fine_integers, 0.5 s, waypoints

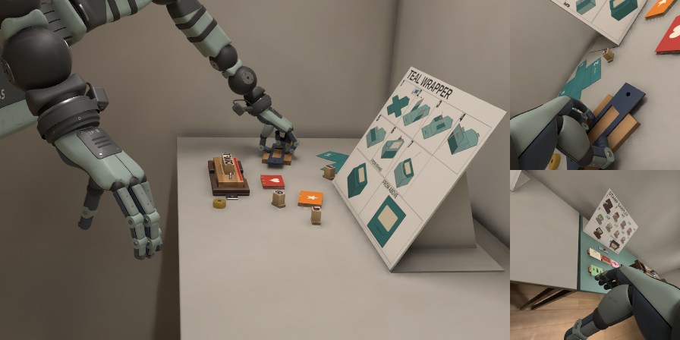R 483 -380 175, 0 0 -100, 94 -34 0, 81, tips 13 -10 103, 18 89 104, 3 90 105, -11 90 102. L 525 512 11, 0 0 -100, -100 -9 0, 20, tips 14 -16 91, 14 -61 92, 5 -37 56, -8 -35 50. Base. Camera 738 -972 461, -17 93 -31, 98 19 4
48298,-37956,17524,-25727,-17975,17,8060,1253,-1035,10329,1775,8899,10427,330,8963,10528,-1055,8991,10218,52472,51212,1063,23131,-21229,16,1998,1354,-1603,9089,1376,-6060,9160,502,-3663,5633,-826,-3472,5013,0,0,0

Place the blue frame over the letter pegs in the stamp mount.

48339,-38004,17508,-25609,-18079,-58,8060,1251,-1032,10330,1776,8896,10428,329,8961,10529,-1056,8987,10219,52572,51153,2481,23059,-21304,-4,522,1459,-2600,8802,1583,-4951,8762,503,-3763,5392,-826,-3595,4773,-38,23,-1
